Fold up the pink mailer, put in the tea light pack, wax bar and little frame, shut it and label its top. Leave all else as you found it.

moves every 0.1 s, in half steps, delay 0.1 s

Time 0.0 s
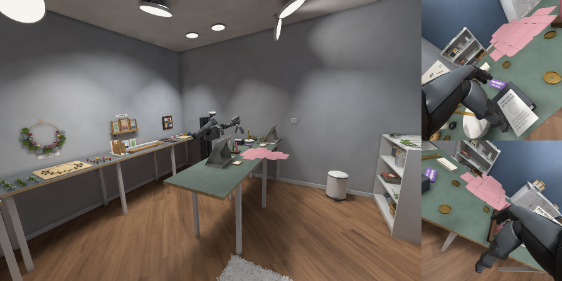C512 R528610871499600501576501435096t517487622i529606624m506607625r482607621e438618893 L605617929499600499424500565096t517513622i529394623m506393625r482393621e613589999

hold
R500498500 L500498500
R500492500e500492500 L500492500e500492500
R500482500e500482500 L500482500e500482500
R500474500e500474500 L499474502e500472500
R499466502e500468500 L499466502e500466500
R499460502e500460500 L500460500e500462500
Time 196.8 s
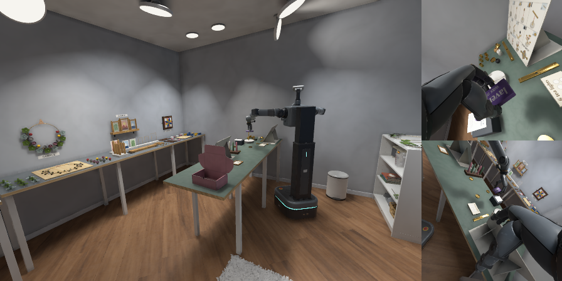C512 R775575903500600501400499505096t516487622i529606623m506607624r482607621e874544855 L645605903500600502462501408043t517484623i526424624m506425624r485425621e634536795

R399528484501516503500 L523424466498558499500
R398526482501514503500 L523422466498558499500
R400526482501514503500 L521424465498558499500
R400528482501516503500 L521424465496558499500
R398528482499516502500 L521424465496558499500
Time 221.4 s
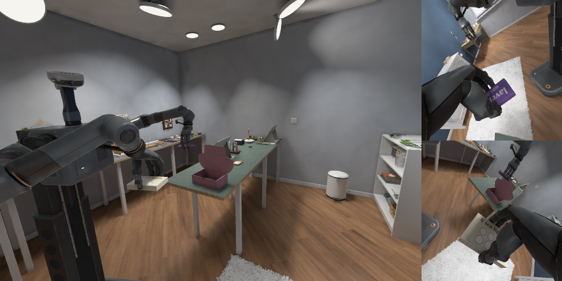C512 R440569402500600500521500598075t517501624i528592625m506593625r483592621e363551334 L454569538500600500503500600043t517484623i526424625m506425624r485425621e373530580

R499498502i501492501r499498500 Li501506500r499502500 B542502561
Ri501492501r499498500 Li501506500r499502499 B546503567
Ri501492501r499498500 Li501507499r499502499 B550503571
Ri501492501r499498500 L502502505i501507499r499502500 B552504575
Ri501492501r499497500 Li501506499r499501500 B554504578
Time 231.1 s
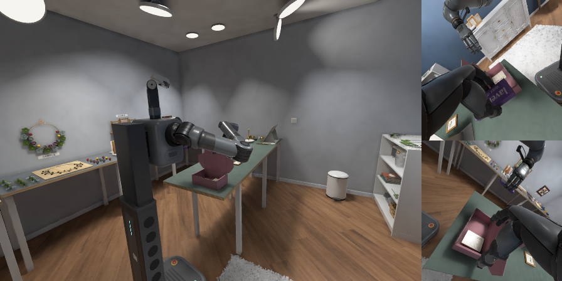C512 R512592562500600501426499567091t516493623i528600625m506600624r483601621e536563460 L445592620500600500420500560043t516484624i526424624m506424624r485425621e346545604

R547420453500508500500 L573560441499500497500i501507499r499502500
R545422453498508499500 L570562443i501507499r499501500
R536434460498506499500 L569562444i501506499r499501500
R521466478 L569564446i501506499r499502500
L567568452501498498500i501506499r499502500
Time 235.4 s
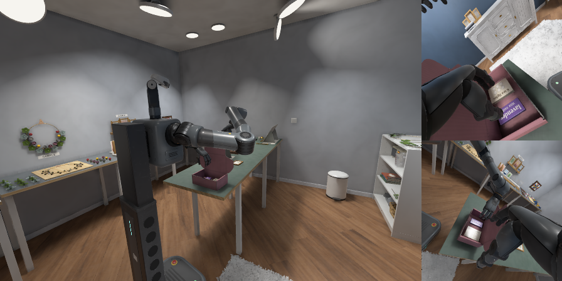C512 R524570550500600500432500573091t516493623i528600625m506600624r483601621e537551450 L477620595502600499419502559058t516490624i527416625m506416625r484416621e371572606

L472406518
L473406522501502503500
L472408524
L472408524
L471408526499500502500e477448504
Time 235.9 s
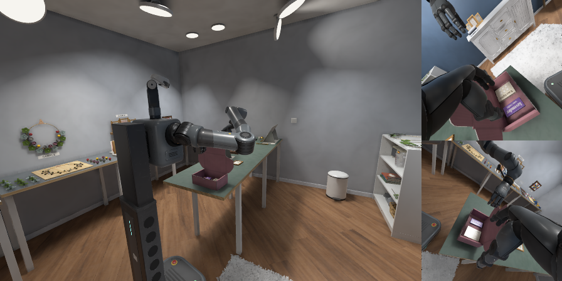C512 R524570550500600500432500573091t516493623i528600625m506600624r483601621e537551450 L469594600501600500420501560058t516490624i527416625m506416625r484416621e364559609

R503500499 L471408526e478448502
L471408526501500503500
L474414525
L486446514499500502500
L497482503
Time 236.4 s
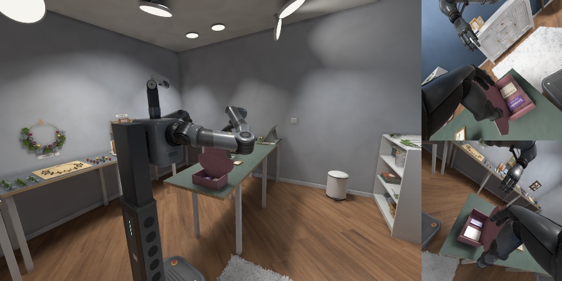C512 R524570550500600500432500573091t516493623i528600625m506600624r483601621e537551450 L461570607501600501420500560058t516490624i527416625m506416625r484416621e359546610

hold
hold
R501502498
hold
L503504497
hold
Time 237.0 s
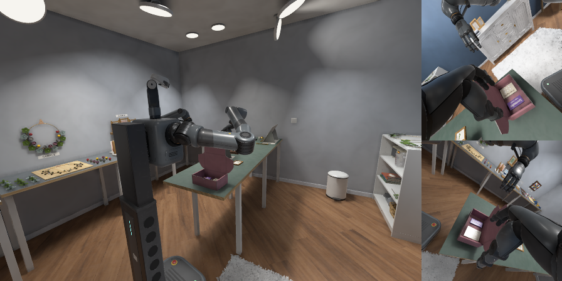C512 R524570550500600500432500573091t516493623i528600625m506600624r483601621e537551450 L460569607500600500420500560058t516490624i527416625m506416625r484416621e359546610

hold
hold
L503500499 B500500498
B500500494
B500500488
B500500481
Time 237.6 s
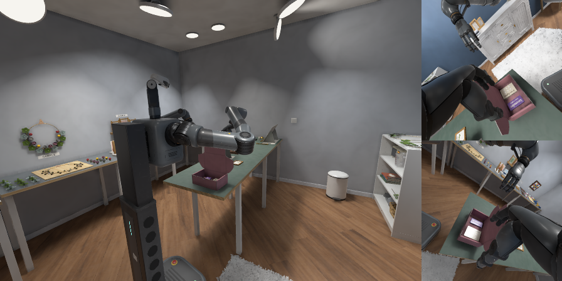C512 R524570549500600500433500574091t516493623i528600625m506600624r483601621e536551449 L461570607500600500420500561058t516490624i527416625m506416625r484416621e360546611

B500500474
R510504491 L512502491 B500500467
B499500462
R517508483 B499500457
B499500453
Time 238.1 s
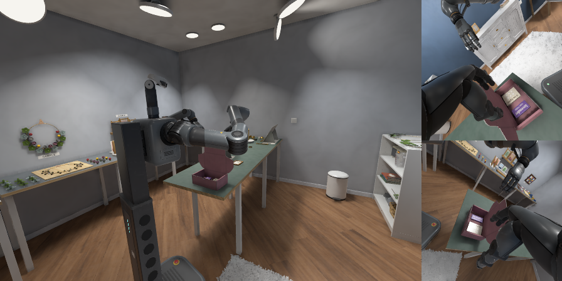C512 R528569538501600500441501581091t516493623i528600625m506600624r483601621e531550435 L472570602500600500428501569058t516490624i527416625m506416625r484416621e375546616

B500499448
B499499444
R504504495 B499499440
R501504496 L504504500 B499499435
B499499430
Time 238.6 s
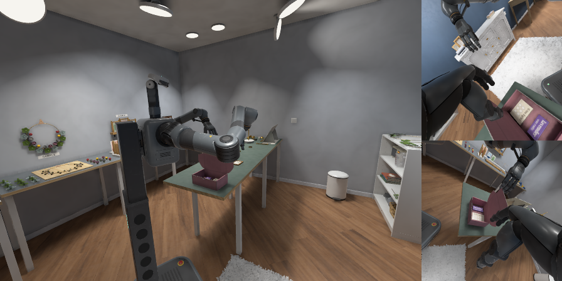C512 R536570511500600500459500591091t516493623i528600625m506600624r483601621e516550411 L495570585500600500444500583058t516490624i527416625m506416625r484416621e402546621

B499498426
L507502494 B499498424
R503504492 B499498422
R500504494 B499498419
B499498416
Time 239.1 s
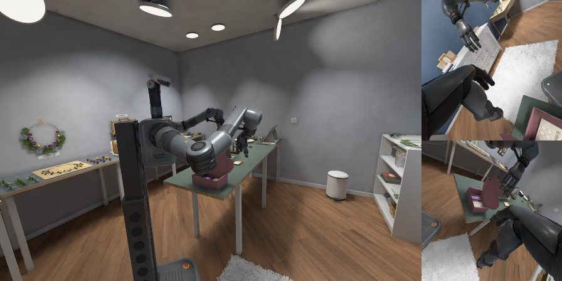C512 R537570475500600500486500599091t516493623i528600625m506600624r483601621e490550386 L518570558500600500469500595058t516490624i527416625m506416625r484416621e438547618

B498498415
B498498415
B498498414
B499498413
B498498413
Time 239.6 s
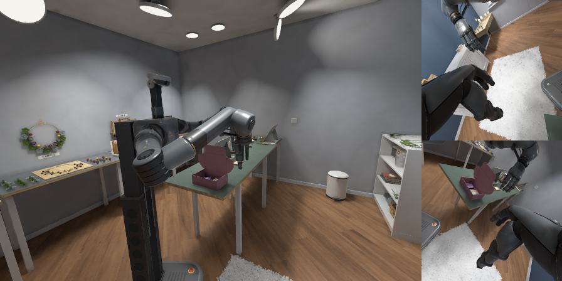C512 R526570436500600500518500598091t516493623i528600625m506600624r483601621e453550366 L534570521500600500500500600058t516490624i527416625m506416625r484416621e476546604

B498498414
L502502494 B498498416
B498498417
B497498420
B497498423
